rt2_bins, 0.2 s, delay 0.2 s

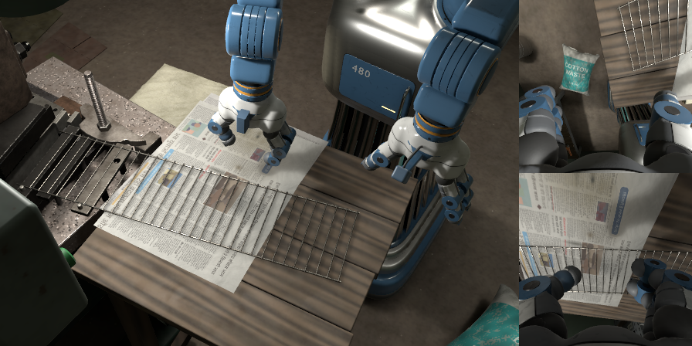R 619 -26 105, 5 0 -100, -28 96 -2, 57, tips 0 -40 111, 15 39 113, -15 39 113. L 572 240 154, 0 0 -100, 0 -100 0, 115, tips 0 72 116, 15 -71 117, -15 -71 117. Camera 1101 345 771, -51 -37 -77, -59 80 0

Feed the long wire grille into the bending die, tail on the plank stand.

0 114 124 136 128 128 128 123 128 128 128 128 128 128 128 128 128 128 128 128 128 128 128 0 128 128 128 128 128 128 128 128 128
